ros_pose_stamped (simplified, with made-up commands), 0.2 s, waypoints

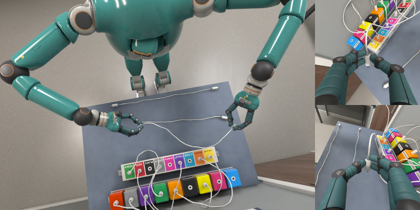R 473 -106 155, 23 85 -48, 94 -8 32, 7, tips 0 -11 145, 12 11 146, -12 13 146. L 553 284 208, 68 -40 -62, -71 -57 -41, 7, tips 0 13 145, 12 -10 146, -12 -12 147. Base. Camera 618 -48 992, -26 5 -97, 18 98 0
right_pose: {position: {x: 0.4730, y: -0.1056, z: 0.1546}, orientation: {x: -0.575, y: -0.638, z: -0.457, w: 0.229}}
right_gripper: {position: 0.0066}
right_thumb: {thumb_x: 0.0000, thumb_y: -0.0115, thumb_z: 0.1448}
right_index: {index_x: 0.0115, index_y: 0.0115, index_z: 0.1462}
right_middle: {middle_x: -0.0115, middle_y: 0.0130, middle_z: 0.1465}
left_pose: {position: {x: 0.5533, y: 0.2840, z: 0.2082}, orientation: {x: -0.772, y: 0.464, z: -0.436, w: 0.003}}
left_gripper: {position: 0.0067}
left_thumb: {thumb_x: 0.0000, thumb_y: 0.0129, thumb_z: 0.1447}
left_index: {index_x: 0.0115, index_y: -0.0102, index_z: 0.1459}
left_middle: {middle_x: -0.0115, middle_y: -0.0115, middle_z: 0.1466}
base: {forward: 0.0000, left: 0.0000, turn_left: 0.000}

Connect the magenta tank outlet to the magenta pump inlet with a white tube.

right_pose: {position: {x: 0.4916, y: -0.0910, z: 0.1571}, orientation: {x: -0.599, y: -0.572, z: -0.506, w: 0.241}}
right_gripper: {position: 0.0000}
right_thumb: {thumb_x: 0.0000, thumb_y: 0.0053, thumb_z: 0.1365}
right_index: {index_x: 0.0115, index_y: -0.0005, index_z: 0.1412}
right_middle: {middle_x: -0.0115, middle_y: -0.0016, middle_z: 0.1404}
left_pose: {position: {x: 0.5843, y: 0.2803, z: 0.2157}, orientation: {x: -0.757, y: 0.432, z: -0.490, w: -0.019}}
left_gripper: {position: 0.0000}
left_thumb: {thumb_x: 0.0000, thumb_y: -0.0034, thumb_z: 0.1373}
left_index: {index_x: 0.0115, index_y: 0.0016, index_z: 0.1411}
left_middle: {middle_x: -0.0115, middle_y: 0.0028, middle_z: 0.1408}
base: {forward: 0.0001, left: 0.0000, turn_left: 0.000}
